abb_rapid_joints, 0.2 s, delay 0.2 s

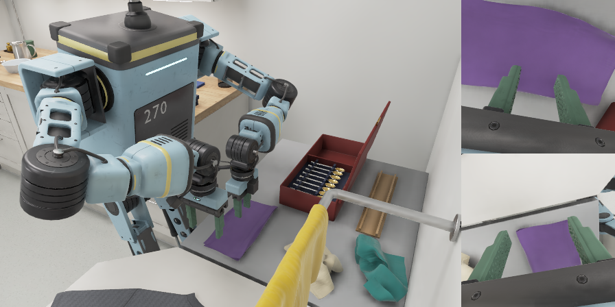R joints 97 46 -108 125 77 -75 -8, 336 -183 143, 0 0 -100, -100 0 0, 70. L joints 75 15 -95 103 65 -85 90, 336 5 70, 0 1 -100, 1 100 1, 42. Torso joints 511. Base. Camera 747 -718 750, -45 73 -50, 86 51 -2
T_ROB_R: MoveAbsJ [97.3,45.8,-108.1,125.5,77.2,-75.0,-8.2], vmax, fine, tool0;
T_ROB_R: g_MoveTo 70.2;
T_ROB_L: MoveAbsJ [75.1,15.0,-94.6,103.0,65.1,-85.4,89.6], vmax, fine, tool0;
T_ROB_L: g_MoveTo 42.0;
Set_torso [511.2];
Set_base [0.0,0.0,0.0];

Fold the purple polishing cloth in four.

T_ROB_L: MoveAbsJ [72.0,13.7,-96.4,98.8,61.9,-82.4,88.1], vmax, fine, tool0;
Set_base [-0.1,0.0,0.0];
